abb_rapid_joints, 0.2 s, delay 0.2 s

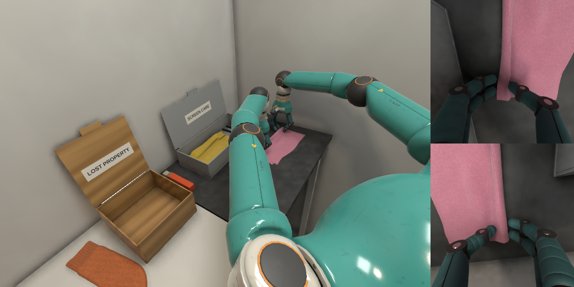R joints 121 50 -95 43 108 -83 -5, 694 -265 818, 0 0 -100, 92 39 0, 20, tips 0 -19 146, 12 18 147, -12 18 147. L joints 128 7 -91 26 -74 86 -113, 621 -94 817, 1 0 -100, -92 -38 -1, 19, tips 0 19 145, 12 -18 147, -12 -18 147. Torso joints 343. Base. Camera -17 327 1392, 77 -28 -57, -41 -91 -11
T_ROB_R: MoveAbsJ [120.7,49.6,-95.0,43.4,108.2,-83.2,-4.6], vmax, fine, tool0;
T_ROB_R: g_MoveTo 20.0;
T_ROB_R: Set_thumb [0.0,-19.0,145.6];
T_ROB_R: Set_index [11.5,18.1,146.6];
T_ROB_R: Set_middle [-11.5,18.1,146.9];
T_ROB_L: MoveAbsJ [128.1,7.3,-90.8,25.8,-73.7,86.4,-112.7], vmax, fine, tool0;
T_ROB_L: g_MoveTo 19.5;
T_ROB_L: Set_thumb [0.0,18.9,145.2];
T_ROB_L: Set_index [11.5,-17.6,146.9];
T_ROB_L: Set_middle [-11.5,-17.9,146.8];
Set_torso [342.8];
Set_base [0.0,0.0,0.0];

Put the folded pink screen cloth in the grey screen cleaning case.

T_ROB_R: MoveAbsJ [122.2,51.3,-98.7,46.7,110.8,-81.3,-3.7], vmax, fine, tool0;
T_ROB_R: g_MoveTo 11.4;
T_ROB_R: Set_thumb [0.0,-18.4,145.0];
T_ROB_R: Set_index [11.5,10.0,146.6];
T_ROB_R: Set_middle [-11.5,8.9,146.9];
T_ROB_L: MoveAbsJ [128.3,8.4,-90.8,29.0,-73.8,85.7,-110.5], vmax, fine, tool0;
T_ROB_L: g_MoveTo 11.3;
T_ROB_L: Set_thumb [0.0,19.1,145.2];
T_ROB_L: Set_index [11.5,-8.0,147.0];
T_ROB_L: Set_middle [-11.5,-9.8,146.8];
Set_torso [341.4];
